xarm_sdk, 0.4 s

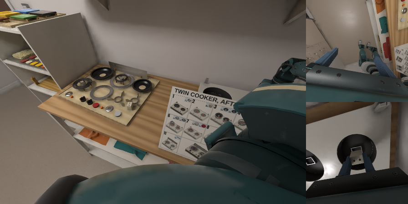R 136 -790 106, 1 0 -100, -83 -55 0, 33. L 328 296 493, 0 0 -100, 0 -100 0, 110. Base. Head -34 46. Camera 96 -46 563, 58 -39 -72, -56 -83 0
right.set_servo_cartesian([136.4, -789.7, 105.6, -179.8, -0.4, -56.5])
right.set_gripper_position(256)
left.set_servo_cartesian([328.3, 295.6, 493.2, -180.0, 0.0, 0.0])
left.set_gripper_position(850)
base.move(0.0, 0.0, 0.0)
head.move(-34.3, 45.7)

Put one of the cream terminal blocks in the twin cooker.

right.set_servo_cartesian([136.1, -787.5, 81.3, -179.8, -0.5, -56.5])
right.set_gripper_position(181)
base.move(0.1, 0.1, 0.0)
